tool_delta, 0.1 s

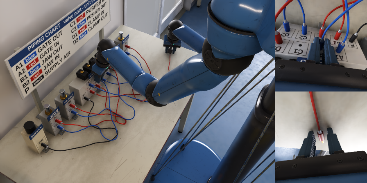R 230 1014 1201, 2 95 31, -100 0 7, 30. L -147 933 884, -22 97 13, -49 0 -87, 12. Base. Camera 1030, 3 76 65, 100 -4 0

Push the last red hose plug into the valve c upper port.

R500500500500500500477 L499500500500499500494 B500500500
